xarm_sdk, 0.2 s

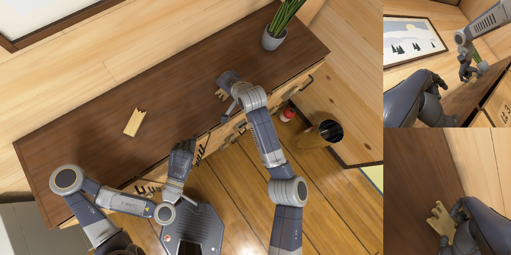R 739 16 1297, 39 -24 -89, 54 84 1, 25, tips 16 19 106, 17 75 107, 6 44 65, -10 41 58, -21 40 53. L 474 107 1334, 79 -13 -60, -60 0 -80, 38, tips 15 -10 124, 15 -83 125, 6 -43 74, -10 -40 66, -21 -40 59. Camera 326 88 2035, 28 5 -96, 21 -98 1
right.set_servo_cartesian([739.0, 15.6, 1297.5, 179.5, 27.2, 146.8])
right.set_gripper_position(222)
right.move_thumb(16.0, 19.3, 106.5)
right.move_index(16.5, 74.8, 107.0)
right.move_middle(6.5, 43.9, 65.0)
right.move_ring(-9.6, 40.7, 58.0)
right.move_little(-21.3, 40.4, 52.6)
left.set_servo_cartesian([473.8, 107.0, 1334.2, -126.7, -4.4, -95.7])
left.set_gripper_position(339)
left.move_thumb(14.6, -9.8, 124.1)
left.move_index(15.0, -82.9, 125.2)
left.move_middle(6.2, -43.5, 73.9)
left.move_ring(-10.2, -40.4, 66.0)
left.move_little(-21.3, -39.5, 59.0)

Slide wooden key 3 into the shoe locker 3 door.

right.set_servo_cartesian([730.4, 22.0, 1331.4, 175.4, 22.5, 146.0])
right.set_gripper_position(94)
right.move_thumb(16.3, 23.7, 105.6)
right.move_index(17.1, 71.2, 106.3)
right.move_middle(6.5, 44.9, 63.0)
right.move_ring(-10.6, 41.7, 56.0)
right.move_little(-21.2, 40.8, 51.3)
left.set_servo_cartesian([487.6, 120.2, 1348.5, -127.3, -11.1, -102.7])
left.set_gripper_position(336)
left.move_thumb(14.4, -10.1, 124.1)
left.move_index(15.0, -83.0, 125.2)
left.move_middle(6.2, -43.3, 73.2)
left.move_ring(-10.3, -40.4, 65.6)
left.move_little(-21.0, -39.6, 59.0)
